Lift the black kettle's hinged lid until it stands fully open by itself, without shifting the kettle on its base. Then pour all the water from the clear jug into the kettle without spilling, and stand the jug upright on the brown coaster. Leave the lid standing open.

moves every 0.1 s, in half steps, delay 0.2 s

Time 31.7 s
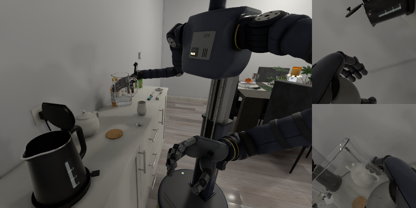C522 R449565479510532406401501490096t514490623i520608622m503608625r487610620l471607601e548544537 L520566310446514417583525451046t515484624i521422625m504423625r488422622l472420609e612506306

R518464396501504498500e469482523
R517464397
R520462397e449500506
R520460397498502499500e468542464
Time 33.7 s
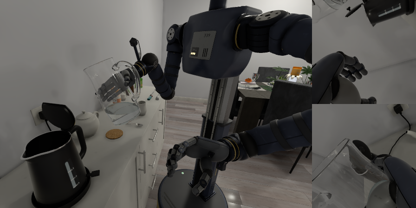C522 R466533369488523403411541521096t514490623i520609622m503609625r487611620l471607601e521566464 L520566310446514417583526451046t515484624i521422625m504423625r488422622l472420609e612506306

R482522401489516476500e442460442
R474530406488512478500t502526502m501484501r501489503e441458451
R468538412487512480500e442456457
R466542418487510480500e447454457
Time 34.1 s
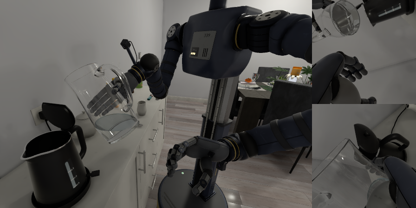C522 R464536347478518404424558528096t514491623i520609622m503609625r487611620l471607601e508559449 L520566310446514417583526451046t515484624i521422625m504423625r488422622l472420609e612505306

R467542432487508480500e454456464
R468540449488508478500e463462472
R470538476489504476500e480480490
R471534501489502476500t503525502i501479505m501484502l499494503e494500506
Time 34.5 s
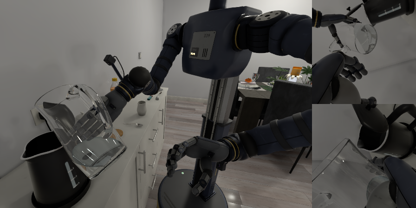C522 R456546328473513405435570528096t514491623i520609622m503609624r487611620l471607601e497549440 L520566310446514417583526451046t515484624i521422625m504423625r488422622l472420609e612506306

R478528512489500479500e499506513
R487516513492500486500e498506511
R495504508496500491500
hold
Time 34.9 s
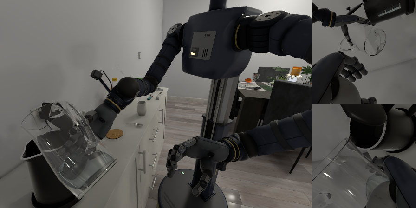C522 R450555325472510405446581524096t514491623i520609622m504609625r487611620l471606601e495547439 L520566310446514417583526451046t515484624i521422625m504423625r488422622l472420609e612506306

R502492501
hold
hold
R502494504498500496500
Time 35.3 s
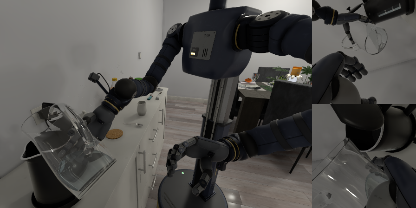C522 R449556326472510404449583523096t514491623i520609622m504609625r487611620l471606601e495548440 L520566310446514417583526451046t515484624i521422625m504423625r488422622l472420609e612506306

R502492504497500493500
R502492504495498490500
R501490503492498483500
R500488504490500478500e491496504
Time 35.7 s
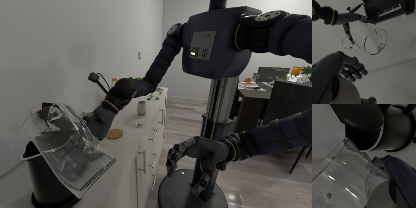C522 R449556326472510404450583523096t514491623i520609622m504609625r487611620l471606601e495548440 L520566310446514417583526451046t515484624i521422625m504423625r488422622l472420609e612506306

R500484504488500474500e488494504
R499484506488500474500t501525502m500483502l500494504e490496505
R499486506489498476500e491498506
R498488503491498480500e492498505
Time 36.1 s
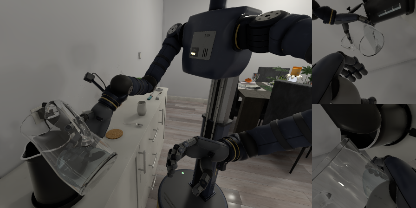C522 R449555326474507404462591517096t515491623i521609622m504609625r487611620l471606601e493547441 L520566310446514417583526451046t515484624i521422625m504423625r488422622l472420609e612506306

R498490503492500486500r500489503l500492504e493496503
R500492504495500490500
R500492504496500491500
R501490503496500491500
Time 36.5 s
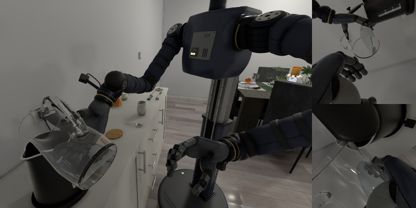C522 R448553326475504403474596511096t515490623i521609622m504608625r487610620l471606601e492547442 L520566310446514417583526451046t515484624i521422625m504423625r488422622l472420609e612506306

R501488503495500490500t499525502r500489503l500494503
R500488504495500490500
R500488504496500491500
R500486504496500491500
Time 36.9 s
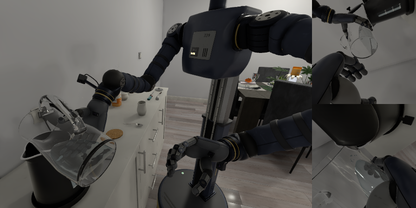C522 R447553326476504403480598509096t516490623i521609622m504608625r487610620l471606601e491547442 L520566310446514417583526451046t515484624i521422625m504423625r488422622l472420609e612506306

R501486503494500491500
R501486503494500491500
R500488504496500491500e491496504
R500486504496500491500
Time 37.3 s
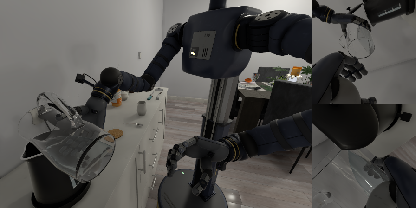C522 R447551327476502403485599506096t516490623i521609622m504608625r487610620l471606601e491546442 L520566310446514417583526451046t515484624i521422625m504423625r488422622l472420609e612506306

R498486503495500492500
R498486503494500491500t498526502
R500488504495500490500
R500488504496500491500
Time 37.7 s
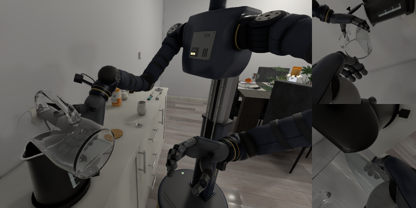C522 R446550327476502403491599504096t516490623i521609622m504608625r487610620l471606601e490546442 L520566310446514417583526451046t515484624i521422625m504423625r488422622l472420609e612506306

R498488503495500492500
R498488503495500492500
R500488504496500491500
R498488503496500491500
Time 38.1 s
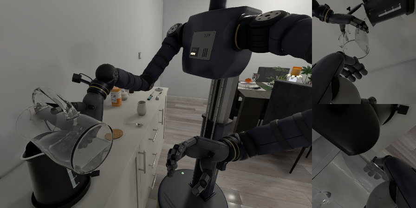C522 R445548327476500403496600501096t516490623i521609622m504608625r487610620l471606601e490546442 L520566310446514417583526451046t515484624i521422625m504423625r488422622l472420609e612506306

R499488502496500491500t501539503i500475507m500482501r501493502l501500500e492494502
R499490502496500491500e491494504
R498488503496500491500
R498490503495500492500
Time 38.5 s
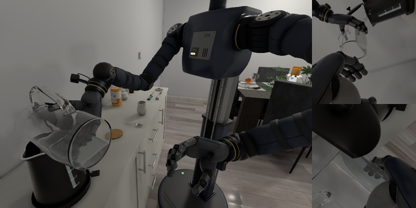C522 R445547328476499403501600499096t516490623i521609622m504608625r487610620l471606601e489545442 L520566310446514417583526451046t515484624i521422625m504423625r488422622l472420609e612506306

R498488503495500492500
R498490503496500491500
R496488502495500490500
R496488502495500490500
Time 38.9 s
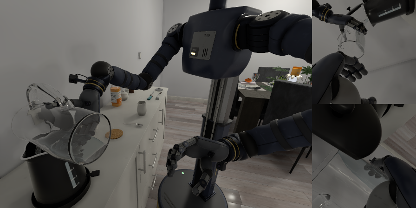C522 R444546328476498403507600497096t514489623i522612622m504608625r488610620l472607600e488544443 L520566310446514417583526451046t515484624i521422625m504423625r488422622l472420609e612506306

R496486502495500490500
R498486503495500490500e491494504
R498488503495500490500
R495488504495500490500
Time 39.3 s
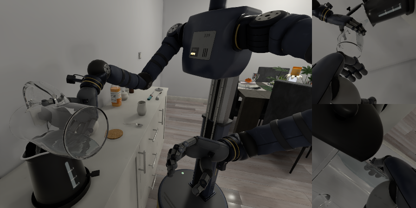C522 R442544328475497403513599493096t514489623i522612622m504608625r488610620l472607600e487544442 L520566310446514417583526451046t515484624i521422625m504423625r488422622l472420609e612506306

R496488502495498490500
R496488502495500490500
R496490502496500491500t501541504m500482501
R498490503498500492500
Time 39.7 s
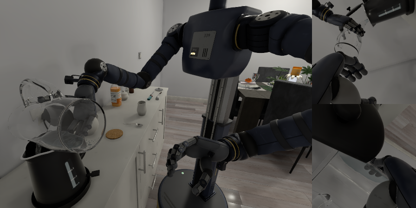C522 R441542328476495403520597490096t514489623i522612622m504608625r488610620l472607600e486543442 L520566310446514417583526451046t515484624i521422625m504423625r488422622l472420609e612506306

R498490503497500493500
hold
hold
R503496502500500500500
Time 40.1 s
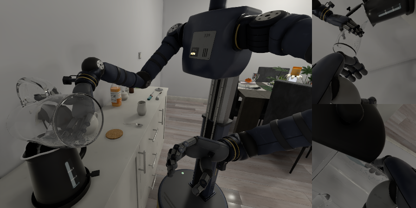C522 R440541328475495403526596488096t514488623i522612622m504608625r488610620l472607600e486542442 L520566310446514417583526451046t515484624i521422625m504423625r488422622l472420609e612506306

hold
hold
hold
hold
